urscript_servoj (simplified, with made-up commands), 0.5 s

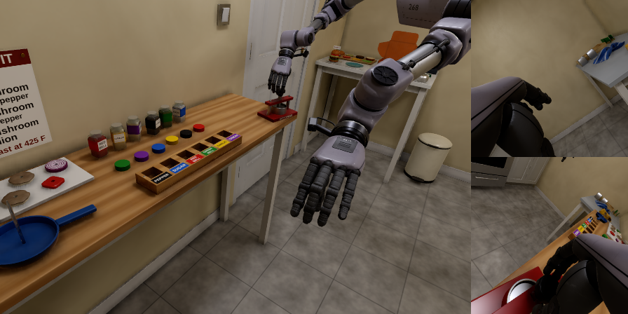R joints -35 64 123 63 -38 -21, 333 -380 980, 0 -1 -100, 72 70 -1, 43, tips 15 18 125, 23 76 126, 5 76 126, -13 76 121, -34 77 109. L joints 71 8 2 115 24 -106, 807 375 1060, 40 28 -88, -76 -44 -48, 96, tips 15 12 123, 26 -105 124, 5 -106 125, -16 -106 122, -40 -102 103. Torso joints 695. Base. Camera 1117 652 1383, -42 -75 -51, -89 45 8
right: servoj([-0.6108, 1.1209, 2.1402, 1.1004, -0.6623, -0.3751])
right: rq_move(140)
right: set_thumb([0.015, 0.018, 0.125])
right: set_index([0.023, 0.076, 0.126])
right: set_middle([0.005, 0.076, 0.126])
right: set_ring([-0.013, 0.076, 0.121])
right: set_little([-0.034, 0.077, 0.109])
left: servoj([1.2381, 0.1402, 0.0380, 2.0103, 0.4107, -1.8520])
left: rq_move(0)
left: set_thumb([0.015, 0.012, 0.123])
left: set_index([0.026, -0.105, 0.124])
left: set_middle([0.005, -0.106, 0.125])
left: set_ring([-0.016, -0.106, 0.122])
left: set_little([-0.040, -0.102, 0.103])
set_torso([0.695])
set_base([0.000, 0.000, 0.0000])

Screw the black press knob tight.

right: servoj([-0.2329, 0.9497, 1.9354, 1.5255, -1.3428, -1.2889])
right: rq_move(139)
right: set_ring([-0.014, 0.076, 0.121])
left: servoj([1.2397, 0.1390, 0.0324, 2.0036, 0.4098, -1.8441])
set_base([0.000, 0.000, -0.0002])
